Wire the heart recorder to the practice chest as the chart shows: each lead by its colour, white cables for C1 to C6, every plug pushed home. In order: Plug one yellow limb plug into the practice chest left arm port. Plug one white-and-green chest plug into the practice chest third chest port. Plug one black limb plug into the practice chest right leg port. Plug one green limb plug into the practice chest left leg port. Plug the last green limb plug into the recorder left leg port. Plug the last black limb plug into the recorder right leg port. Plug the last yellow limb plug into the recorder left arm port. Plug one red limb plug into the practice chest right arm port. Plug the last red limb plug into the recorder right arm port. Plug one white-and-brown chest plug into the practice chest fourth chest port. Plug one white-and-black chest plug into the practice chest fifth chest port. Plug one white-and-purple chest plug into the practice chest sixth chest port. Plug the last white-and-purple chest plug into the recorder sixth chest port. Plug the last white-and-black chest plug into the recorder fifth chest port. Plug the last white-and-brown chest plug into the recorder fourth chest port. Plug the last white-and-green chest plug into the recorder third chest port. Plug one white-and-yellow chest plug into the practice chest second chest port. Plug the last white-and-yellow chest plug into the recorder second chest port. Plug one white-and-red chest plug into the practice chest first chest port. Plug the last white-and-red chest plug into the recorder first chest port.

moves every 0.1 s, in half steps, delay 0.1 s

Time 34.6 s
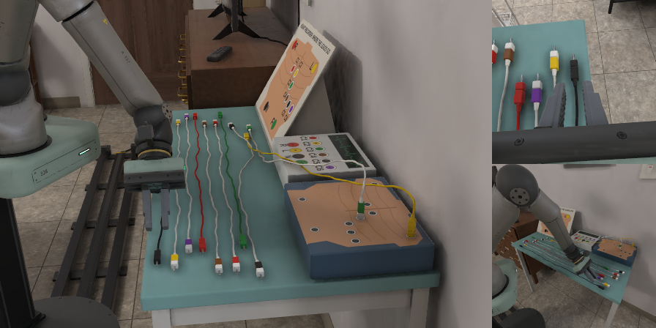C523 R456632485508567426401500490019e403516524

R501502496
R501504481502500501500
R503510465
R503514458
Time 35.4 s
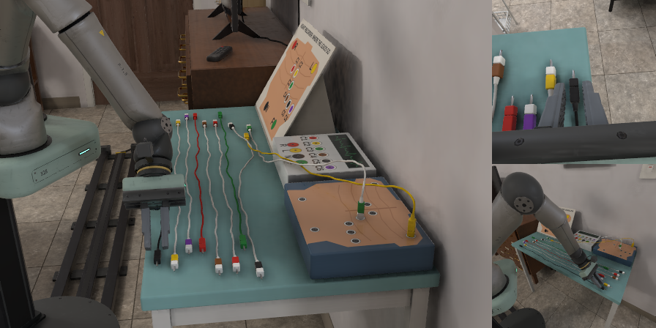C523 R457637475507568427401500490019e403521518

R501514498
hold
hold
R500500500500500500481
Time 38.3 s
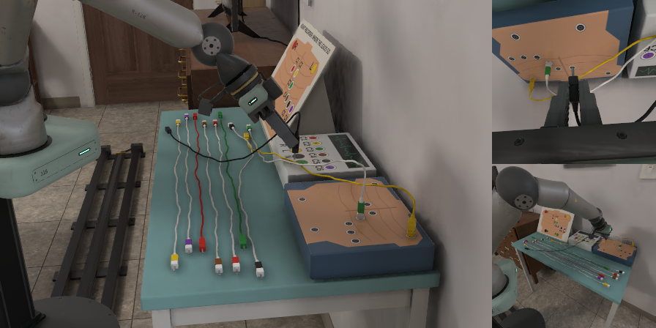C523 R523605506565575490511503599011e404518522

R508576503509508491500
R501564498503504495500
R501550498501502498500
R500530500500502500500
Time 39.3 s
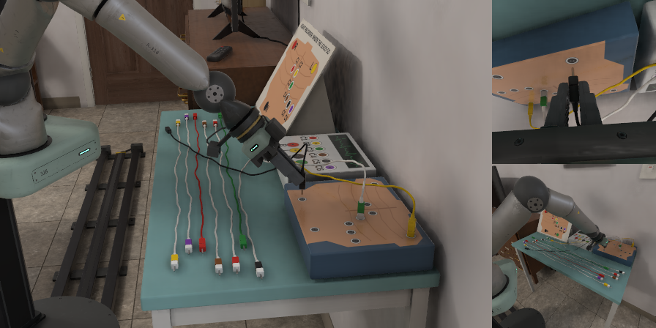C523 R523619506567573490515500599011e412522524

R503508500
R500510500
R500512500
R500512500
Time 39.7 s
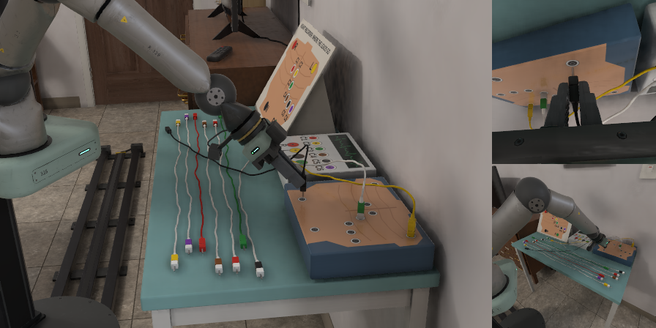C523 R524621506567573490515500599011e413523524

R500510500
R500512500
R500518500
R501518498
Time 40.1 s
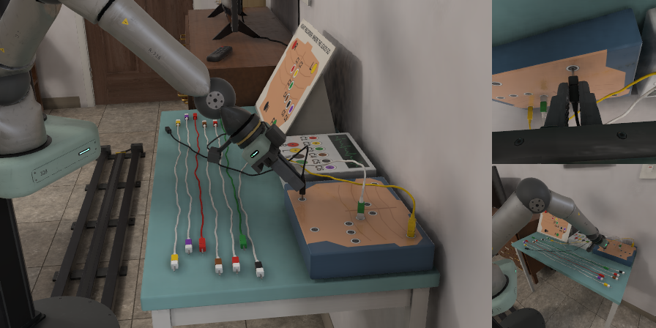C523 R524623506567573490515500599011e414524525

R503516500
R503518500
R503522500
R503524500
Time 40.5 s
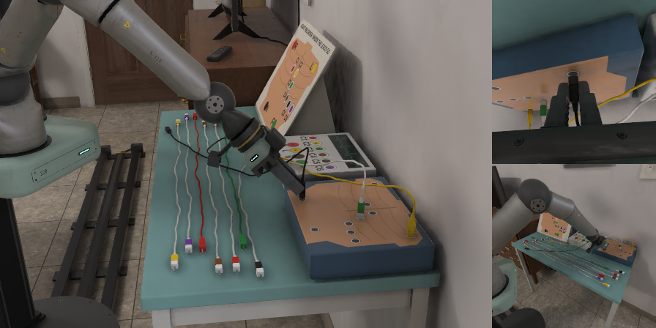C523 R523624506568573490515500599011e415524525

R503522500
R501502498
R503502500500500503500
hold
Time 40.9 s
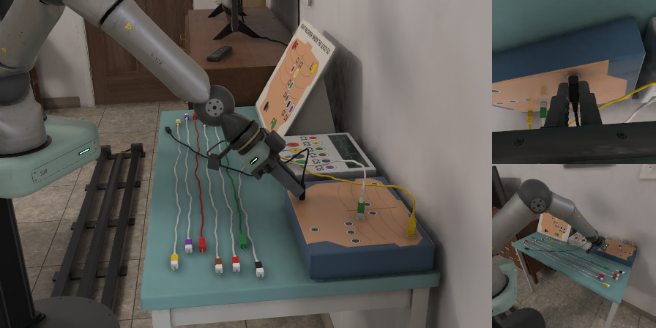C523 R524625506567573490515500599011e415525525

hold
hold
hold
R500500500
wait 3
R500500500500500500510
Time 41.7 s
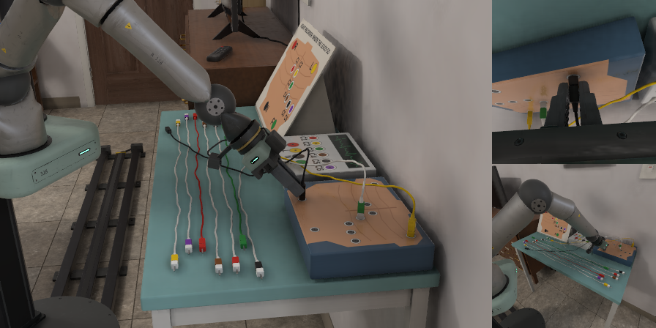C523 R524625506567573490515500599011e415524525

R500500500500500500508
hold
hold
R498498499
R492486501
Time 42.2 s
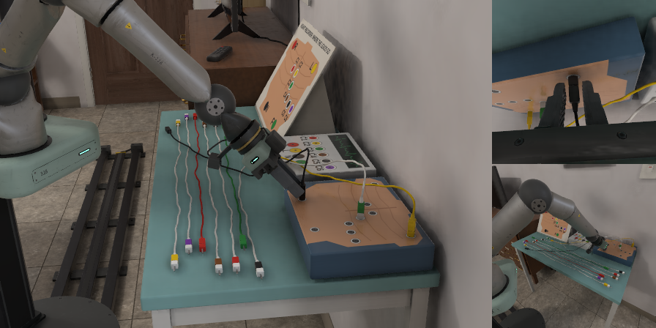C523 R524625506567573490515500599019e415524525

R480468503499498502500
R470444504495494507500
R464430502489488512500
R464420502481476521500
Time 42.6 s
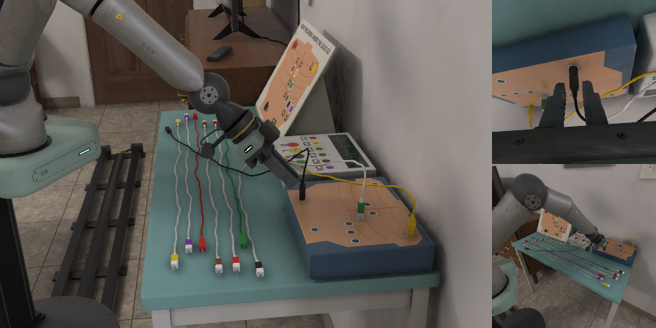C523 R518613507565576490510505599019e406518524

R465426497473466532500
R466454493466462537500
R469484493464458541500
R471502492464456541500
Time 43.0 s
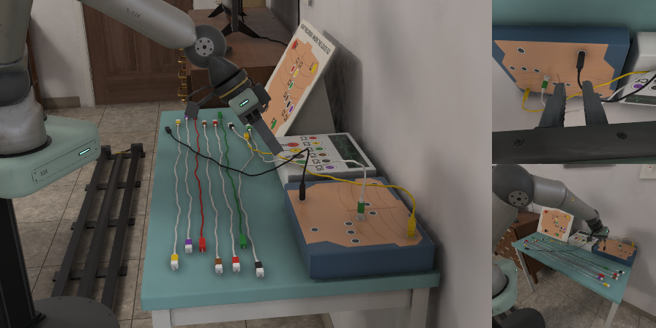C523 R511603506549586486483525595019e400516522

R472512490462456540500
R474518492462456540500
R475522490461458541500
R475524490461458541500
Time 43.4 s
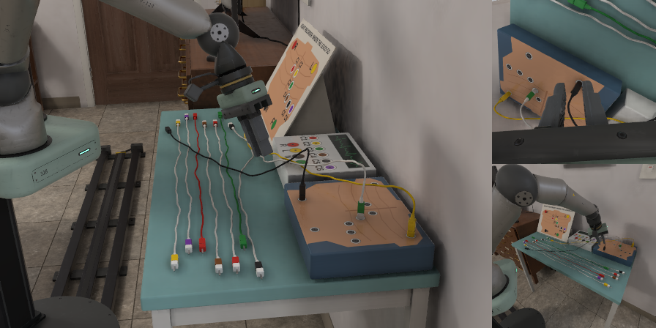C523 R505606504528592474443538573019e406517525

R475524490462458540500e530510516
R475528490462458540500e530512514
R476532488462458540500
R478538489462458540500
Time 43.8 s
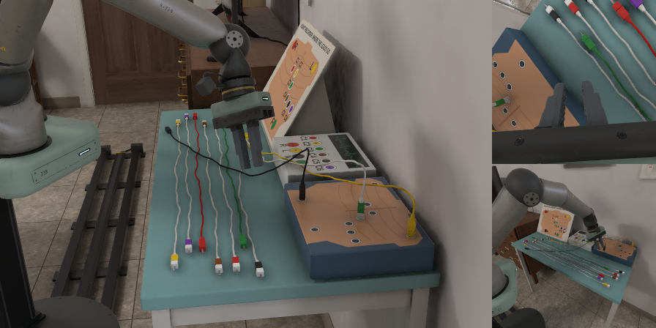C523 R499612501512588453413532538019e412519529

R478544487462458540500
R482558485464460538500
R486570485467464533500
R494564488477474526500
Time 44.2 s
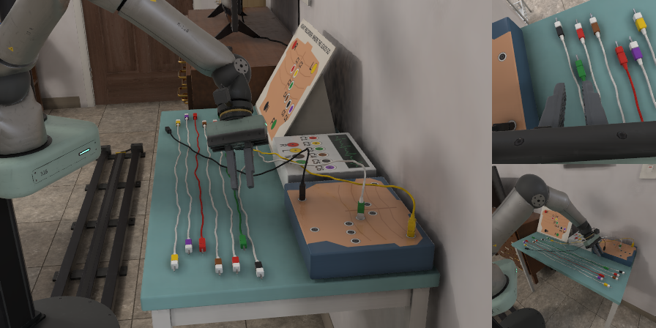C523 R495623498507574433401510501019e421525533

R497546493487484515500e525532496
R501524496
R498508499
R500500500500500500500
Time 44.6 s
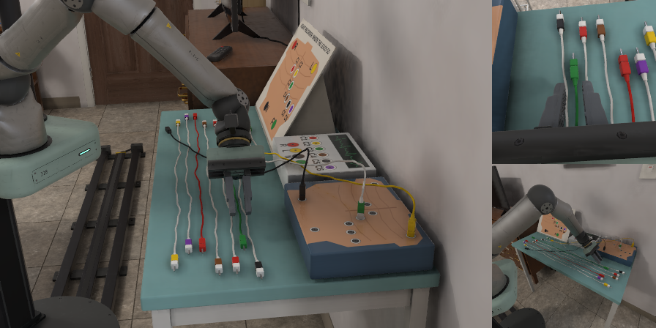C523 R494632496507568427400500490019e425529532

hold
R501502496
R501506474
R502512455
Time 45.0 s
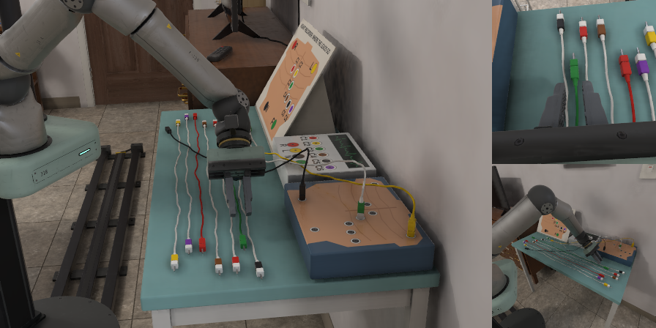C523 R495632494507568427400500490019e425530531

R502522455
R503526465498500499500
R502524480
R501518491
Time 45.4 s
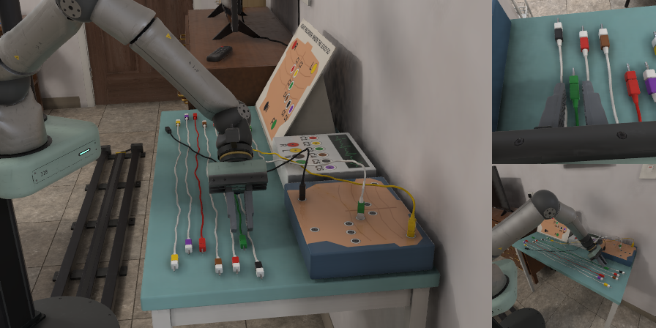C523 R495637486507568427400500490019e426534528

R501510498
hold
hold
R500500500500500500481
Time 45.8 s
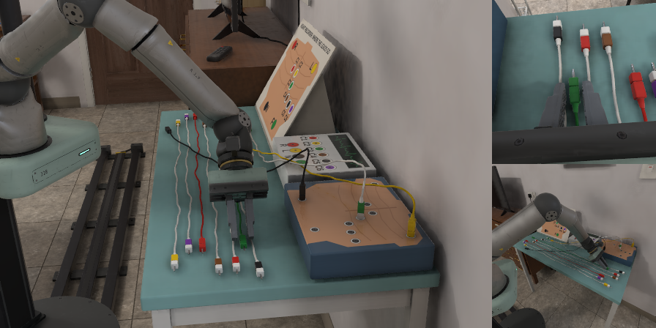C523 R495638486507568427400500490019e427535528

hold
hold
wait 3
R500482500
R502462501501502498500
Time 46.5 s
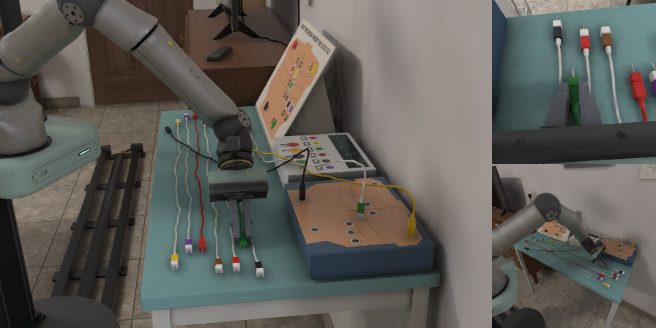C523 R495638486507568427400500490011e426534528

R510432500511514488500e471466496
R520408497522526476500e460460491
R526398494527536468500e458462490
R535406495532540461500e466476489
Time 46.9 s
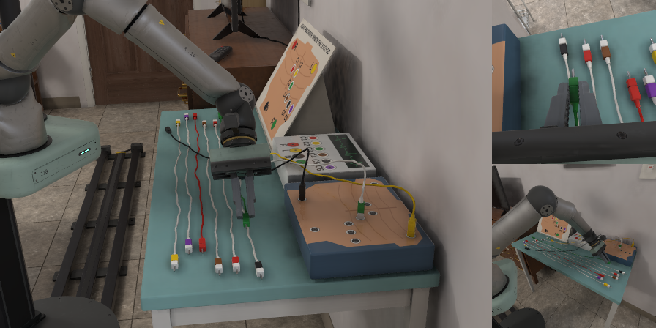C523 R499619486507576436402516509011e419526527

R539426493534544458500e474490484
R539446490534544458500e482502480
R540462489534544458500e486508478
R537470489534546455500e486510475
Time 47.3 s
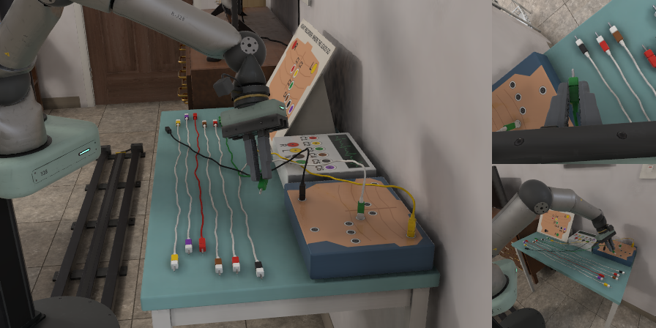C523 R507606484513587452417536543011e414526523

R532474489534546455500
R531478487534544458500
R531482487534544458500
R529486486536544457500
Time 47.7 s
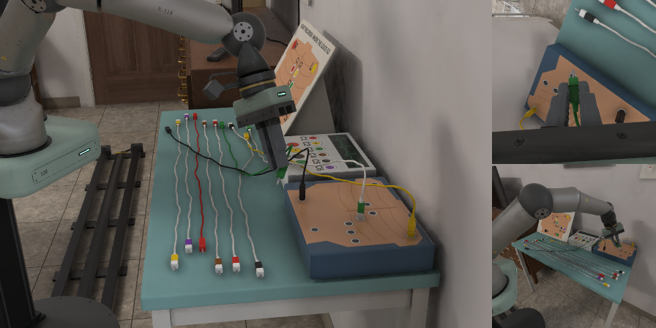C523 R515600481530591471457540581011e411527518

R528488488536544457500
R526492487536544457500
R528500488533546457500
R526510487533544457500
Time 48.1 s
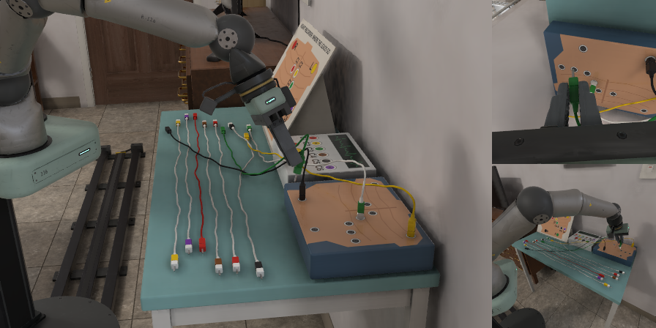C523 R520599479549585480495526596011e407528514

R522534489529538462500
R516554492524530470500
R512568496514518483500
R506568499507508493500
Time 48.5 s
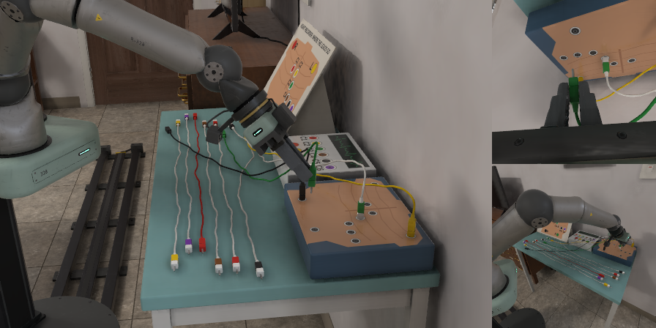C523 R525607477564574481525503597011e407531512

R501558498502504497500
R498542499501502498500
R500520500
R500506500
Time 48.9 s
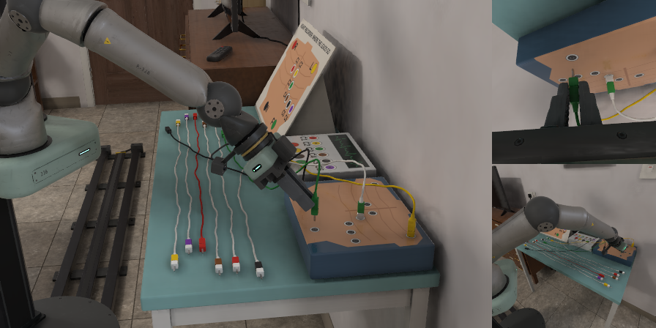C523 R525619476565573481528500596011e410535511

hold
R500500500
hold
R501504498
R501508498
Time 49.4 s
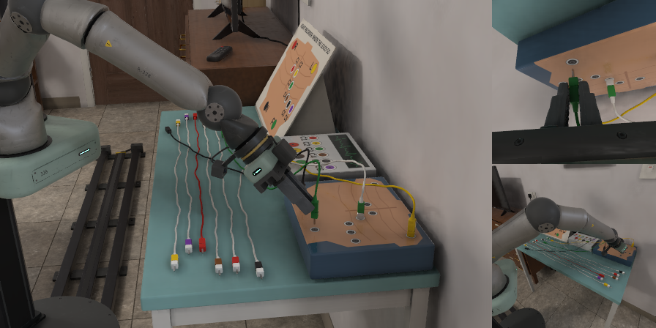C523 R526619476565573481528500596011e410535511

R501510498
R500510500
R500510500
R500510500
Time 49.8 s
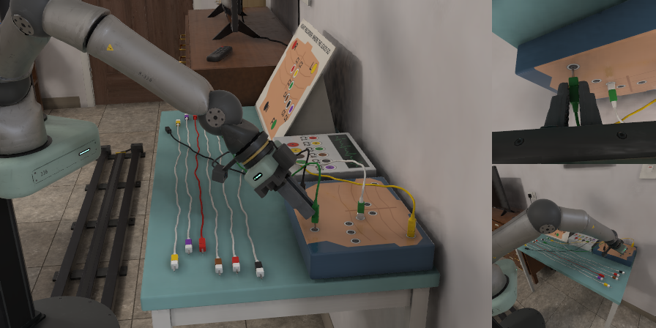C523 R526622476565573481528500596011e411536511

R500510500
R500514500
R500518500500500500500
R500524500
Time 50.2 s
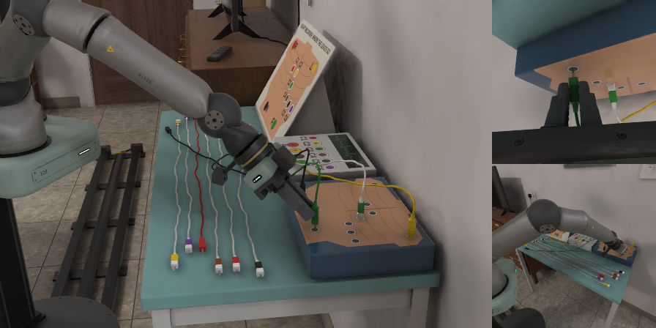C523 R526622476567572481528500596011e411536511

R500528500
R501534498
R501530498
R501526498
